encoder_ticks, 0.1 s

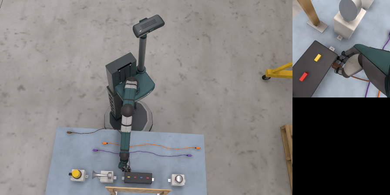R joints 38 55 85 26 95, 576 -366 887, 56 32 -76, -43 -67 -60, 9, tips 14 29 124, 28 53 125, 8 54 125. Torso joints 709. Base. Camera 878 -536 3116, -31 27 -91, 56 83 5
2483,2674,3011,2349,3132,9,14,29,124,28,53,125,8,54,125,709,0,0,2048

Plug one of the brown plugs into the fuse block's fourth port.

2484,2670,3016,2345,3128,0,15,40,122,25,49,124,7,49,123,709,0,0,2048
